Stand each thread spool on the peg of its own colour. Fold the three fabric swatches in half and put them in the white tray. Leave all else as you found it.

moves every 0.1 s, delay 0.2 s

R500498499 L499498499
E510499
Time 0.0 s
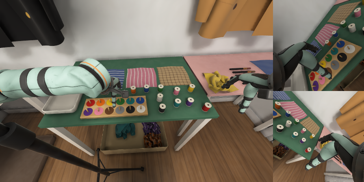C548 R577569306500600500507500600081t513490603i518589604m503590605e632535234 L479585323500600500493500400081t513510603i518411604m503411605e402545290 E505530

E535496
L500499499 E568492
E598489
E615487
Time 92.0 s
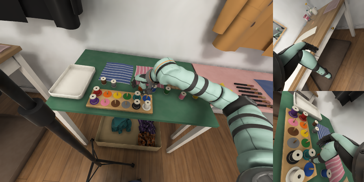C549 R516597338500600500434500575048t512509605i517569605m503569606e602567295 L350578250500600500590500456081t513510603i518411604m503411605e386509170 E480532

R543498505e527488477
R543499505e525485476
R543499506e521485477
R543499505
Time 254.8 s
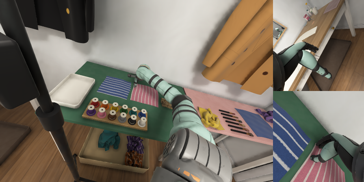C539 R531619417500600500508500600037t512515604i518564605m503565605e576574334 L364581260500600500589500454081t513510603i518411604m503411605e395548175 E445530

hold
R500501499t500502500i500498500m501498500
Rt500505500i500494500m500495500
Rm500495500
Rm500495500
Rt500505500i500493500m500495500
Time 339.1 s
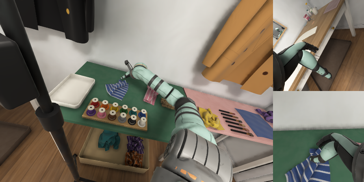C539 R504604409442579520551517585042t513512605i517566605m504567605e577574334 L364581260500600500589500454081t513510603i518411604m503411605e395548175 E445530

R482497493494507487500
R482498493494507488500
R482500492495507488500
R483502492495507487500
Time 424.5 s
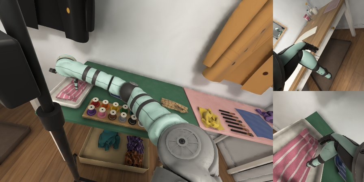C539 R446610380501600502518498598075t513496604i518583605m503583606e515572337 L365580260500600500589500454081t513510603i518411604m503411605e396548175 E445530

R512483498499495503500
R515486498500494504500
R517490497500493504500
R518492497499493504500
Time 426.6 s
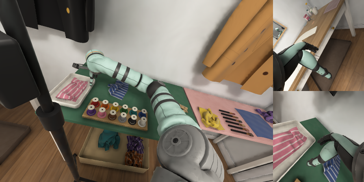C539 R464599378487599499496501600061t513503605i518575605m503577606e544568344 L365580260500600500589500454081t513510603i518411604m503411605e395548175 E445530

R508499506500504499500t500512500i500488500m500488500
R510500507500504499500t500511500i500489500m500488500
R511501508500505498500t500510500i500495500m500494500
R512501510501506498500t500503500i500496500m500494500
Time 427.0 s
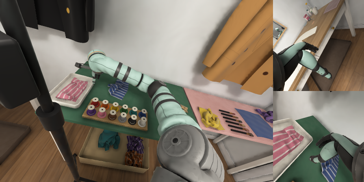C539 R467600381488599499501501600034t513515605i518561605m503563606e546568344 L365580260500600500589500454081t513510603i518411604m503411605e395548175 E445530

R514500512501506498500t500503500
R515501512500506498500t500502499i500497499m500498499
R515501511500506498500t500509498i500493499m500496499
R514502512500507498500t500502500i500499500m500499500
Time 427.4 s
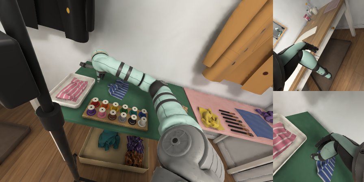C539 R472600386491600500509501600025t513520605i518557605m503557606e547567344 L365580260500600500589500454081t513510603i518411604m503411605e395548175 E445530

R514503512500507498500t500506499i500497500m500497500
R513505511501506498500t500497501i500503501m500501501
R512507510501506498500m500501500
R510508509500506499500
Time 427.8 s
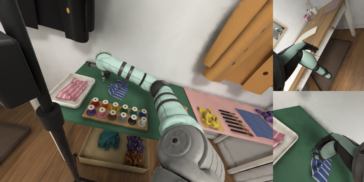C539 R479603392494600501520500598016t513525604i518554605m503555605e548567344 L365580260500600500589500454081t513510603i518411604m503411605e395548175 E445530

R508508507500505499500
R507508505501505499500
R506507504501504499500
R504505503500503499500
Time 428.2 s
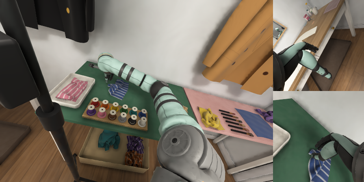C539 R482607396496600501527500596021t513522605i518556606m503556605e548568344 L365580260500600500589500454081t513510603i518411604m503411605e395548175 E445530

R503504502500502499500
R502502501
R502500500500501500500
R501499499
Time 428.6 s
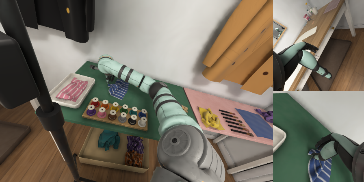C539 R484610398497600502531499595021t513522605i518556606m503556605e547569343 L365580260500600500589500454081t513510603i518411604m503411605e395548175 E445530

hold
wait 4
R500497498
hold
hold
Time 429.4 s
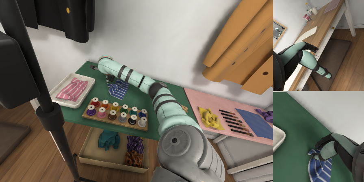C539 R484610398497600501532499595021t513522605i518556606m503556605e547569343 L365580260500600500589500454081t513510603i518411604m503411605e395548175 E445530

hold
R501503499
R501507499
R501509499
R501511499
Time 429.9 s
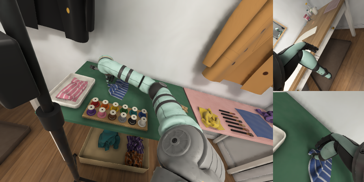C539 R484611398497600501532499595021t513522605i518556606m503556605e547570343 L365580260500600500589500454081t513510603i518411604m503411605e395548175 E445530

R502510499
R501508499
R501506499
R501504499
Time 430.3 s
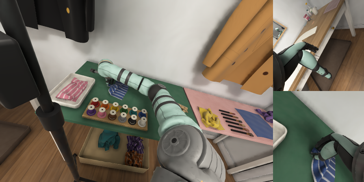C539 R484617398497600501532499595021t513522605i518556606m503556605e547572342 L365580260500600500589500454081t513510603i518411604m503411605e395548175 E445530

hold
hold
hold
R502499499
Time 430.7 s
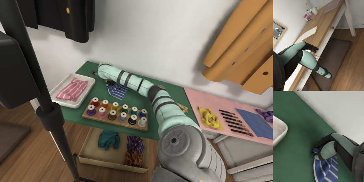C539 R484619398497600502532499595021t513522605i518556606m503556605e547573342 L365580260500600500589500454081t513510603i518411604m503411605e395548175 E445530

R503500499
R504500499
Rm500501501
Rm500502501
R501500499
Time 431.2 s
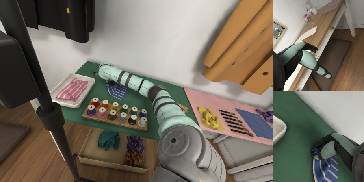C539 R485619398497600502532499595022t513522605i518557605m504556605e548573342 L365581260500600500589500454081t513510603i518411604m503411605e395548175 E445530

Ri500501500
hold
Ri499501499m500503501
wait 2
Rt500506500i500497500m500497501
hold
Rm500496501
Rt500505500i500496500m500495500
R501501498t500505500m499500500
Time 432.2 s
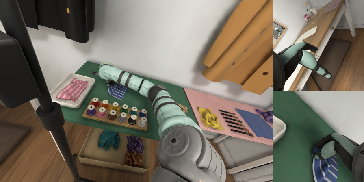C539 R485619398497600502532499595016t513526605i517555605m504554605e548573342 L365580260500600500589500454081t513510603i518411604m503411605e395548175 E445530

Rt500505500i500496501
Rt500505500i500496501m500501500
Rt500505500i500495500
Rt500505499i500492499
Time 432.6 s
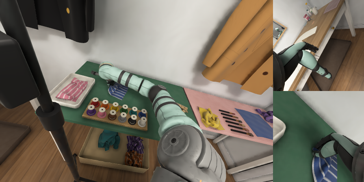C539 R485619398497600502532499595009t513531605i517552606m503554605e548573342 L365581260500600500589500454081t513510603i518411604m503411605e395548175 E445530

Rt500506500i500493499
Ri500496499
Rt500506499
Rt500510497i499488497m500496499
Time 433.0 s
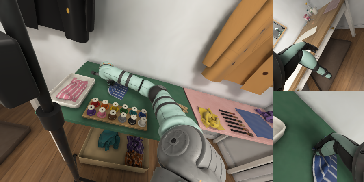C539 R485619398497600502532499595005t513535605i518551607m504554605e548573342 L365580260500600500589500454081t513510603i518411604m503411605e395548175 E445530

Rt501517493i499482494m500493498
Rt502523490i499478492m500491497
Rt503524490i498478492m500492497
hold
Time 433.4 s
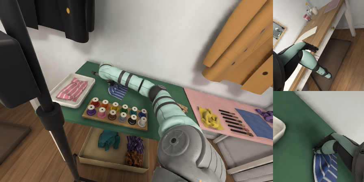C539 R485619398497600502532499595002t512537605i518550607m504553605e548573343 L365581260500600500589500454081t513510603i518411604m503411605e395548175 E445530

hold
R501501499m500493498
Rm500493498
hold
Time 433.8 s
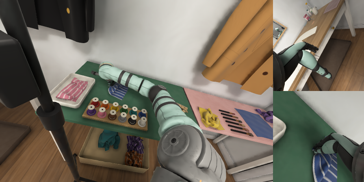C539 R485619398497600502532499595000t512537605i521547607m504551605e548573343 L365580260500600500589500454081t513510603i518411604m503411605e395548175 E445530

Rt503525489i495480491m500493497
R500501499500500500500
hold
hold
hold
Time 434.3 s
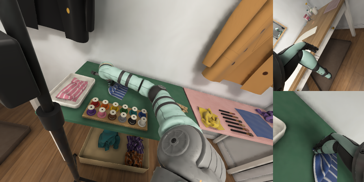C539 R485619398497600502532499595000t510537605i519547607m503550605e547573342 L365580260500600500589500454081t513510603i518411604m503411605e395548175 E445530

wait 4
R501499499
R502499498500500501500
R502498498500500502500
R502495498500500503500
R502493498501500503500
R502491497501500504500
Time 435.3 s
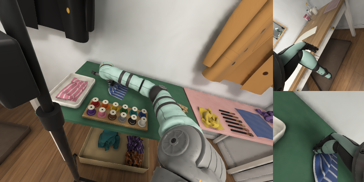C539 R485618398496600502532499595000t510537605i519547607m503550605e549572342 L365580260500600500589500454081t513510603i518411604m503411605e395548175 E445530

R502488497501500505500
R503487497501499506500
R504487496501499507500
R505486495501500507500
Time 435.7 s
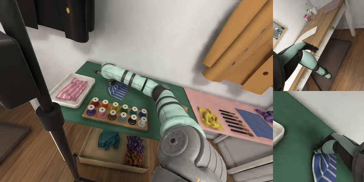C539 R486615397489599504532500595000t510537605i518546607m503550605e554570342 L365580260500600500589500454081t513510603i518411604m503411605e395548175 E445530

R505487494501500507500
R506488494501499507500
R508488494501499507500
R508489493501500507500
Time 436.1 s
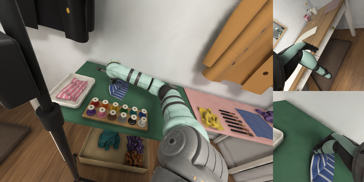C539 R487610395478597505531502595000t510537605i518546607m503550605e561567342 L365580260500600500589500454081t513510603i518411604m503411605e395548175 E445530

R508490493501500506500
R508491493501499506500
R508493494501499505500
R507494495501500504500
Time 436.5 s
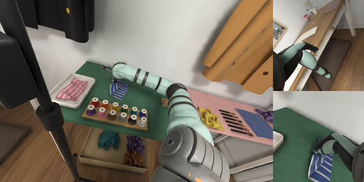C539 R490606393468595507530503595000t510537605i518546607m503550605e569562340 L365580260500600500589500454081t513510603i518411604m503411605e395548175 E445530

R505495495500500504500
R504495495500500503500
R504496497500500502500
R503497498
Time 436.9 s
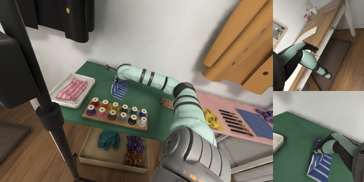C539 R492604391462592507529504596000t510538605i518546607m503550605e574559339 L365580260500600500589500454081t513510603i518411604m503411605e395548175 E445530

hold
hold
R502498498501500501500
R503498498501500502500
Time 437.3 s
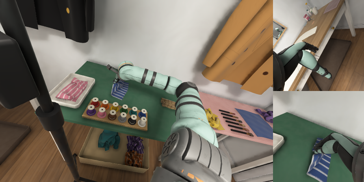C539 R493603390461592507529505596000t510538605i518546607m503550605e574558339 L365580260500600500589500454081t513510603i518411604m503411605e395548175 E445530

R504499498501500503500
R506500497501500504500
R508500497501501505500
R509500496501501506500
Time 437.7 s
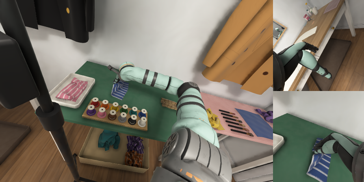C539 R494604390458590509529504596000t510538605i518546607m503550605e577557337 L365580260500600500589500454081t513510603i518411604m503411605e395548175 E445530

R510500496501500508500e514495493
R511500495501500509500
R512502494502501509500
R513503495502501510500
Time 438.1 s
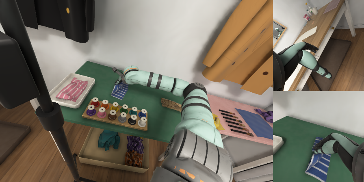C539 R497604389450586510529506596000t510538605i518546607m503550605e582555335 L365580260500600500589500454081t513510603i518411604m503411605e395548175 E445530

R512504495501501510500
R512504495502501510500
R511505495502501510500
R510506495502501509500
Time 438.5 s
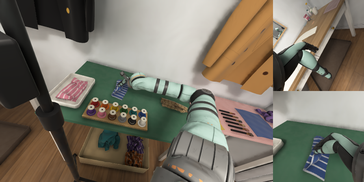C539 R502606387437576513529508595000t510538605i518546607m503550605e592561328 L365580260500600500589500454081t513510603i518411604m503411605e395548175 E445530

R509507495502501509500
R509508495502501510500
R508508495502500510500
R507508495501500509500
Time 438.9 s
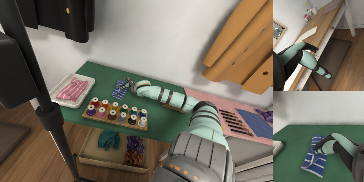C539 R506609386428567516529509595000t510538605i518546607m503550605e596568322 L364580260500600500589500454081t513510603i518411604m503411605e395548175 E445530

R506507496
R504506497
R503504498
R503503498
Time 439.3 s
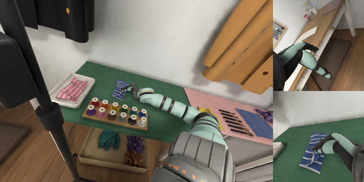C539 R509613384420558517528512595000t509538605i518546607m503550605e600577315 L364580260500600500589500454081t513510603i518411604m503411605e395548175 E445530

R503502498
hold
hold
hold
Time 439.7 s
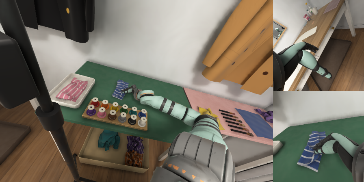C539 R510615384420558517528512595000t509538605i518546606m503550605e600578314 L365580260500600500589500454081t513510603i518411604m503411605e395548175 E445530

hold
R499497499
R498495499500500499500
R498493499500500498500
R497492500500500497500
R495491500500500497500e495487512
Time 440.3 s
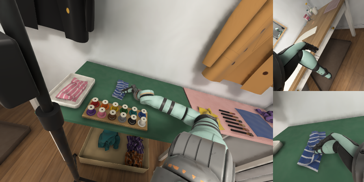C539 R509614384421559517529511595000t509538605i518546606m503550605e600578314 L364580260500600500589500454081t513510603i518411604m503411605e395548175 E445530

R494490500499500496500e495485513
R494489500499499495500
R491487501499499495500
R490487501499500494500
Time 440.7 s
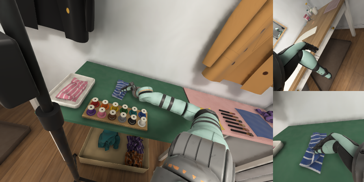C539 R507612384424563516529511595000t509538605i518546606m503550605e599573318 L364581260500600500589500454081t513510603i518411604m503411605e395548175 E445530

R489488501499500494500
R487489501499499494500
R486490501499499493500
R486491501499499493500
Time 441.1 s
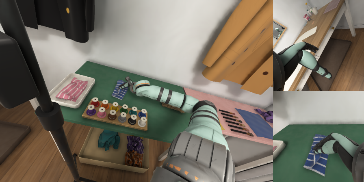C539 R502607385430570514529510595000t509538605i518546606m503550605e593565326 L365580260500600500589500454081t513510603i518411604m503411605e395548175 E445530

R486493501498499494500
R486494501498499494500
R485494501499500494500
R485495501499500494500
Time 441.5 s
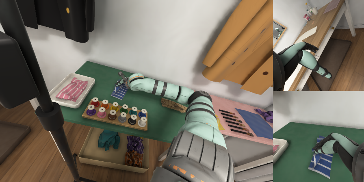C539 R497605386437576512529509595000t509538605i518546606m503550605e587560331 L365580260500600500589500454081t513510603i518411604m503411605e395548175 E445530

R485497501499499493500
R485499501499499493500
R485501501499499494500
R486502501499499494500
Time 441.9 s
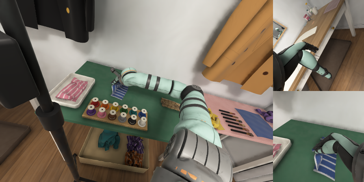C539 R490604387445583510529508595000t509538605i518546606m503550605e579559336 L365580260500600500589500454081t513510603i518411604m503411605e395548175 E445530

R487503501499500494500
R487504501499500494500
R488504501499499495500
R490504501499499496500
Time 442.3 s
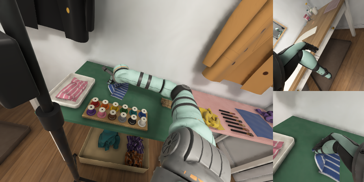C539 R484606388453588508529507595000t509538605i518546606m503550605e570564339 L365580260500600500589500454081t513510603i518411604m503411605e395548175 E445530

R492503501499500496500
R493502500500500496500
R495502499500500497500
R496501499500500498500
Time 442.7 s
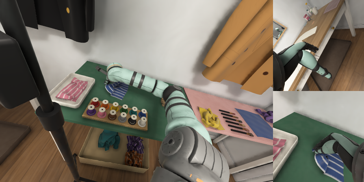C539 R479609389460592506529506595000t509538605i518546606m503550605e561569341 L365580260500600500589500454081t513510603i518411604m503411605e395548175 E445530

R497500500
hold
R500499499500499500500
hold
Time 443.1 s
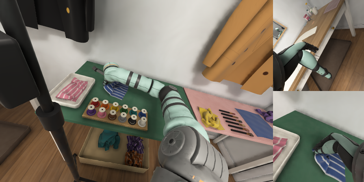C539 R477610389463593506529506595000t509538605i518546606m503550605e559570341 L365580260500600500589500454081t513510603i518411604m503411605e395548175 E445530

hold
R500498499
R499499499
R498501499500500499500
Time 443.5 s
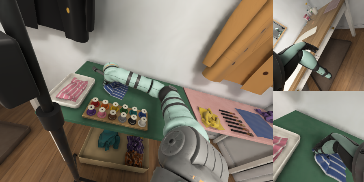C539 R477610389463593505528506596000t509538605i518546606m503550605e559570341 L365580260500600500589500454081t513510603i518411604m503411605e395548175 E445530

R497502499
R496503498
R496505498499500499500
R495506498
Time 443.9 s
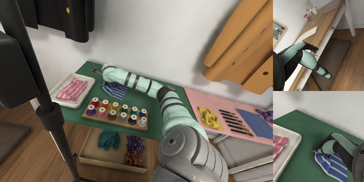C539 R476612389464593505528506596000t509538605i518546606m503550605e557571341 L365580260500600500589500454081t513510603i518411604m503411605e395548175 E445530

R494506498500500499500
R494506498
R495505499500500499500
R496504499
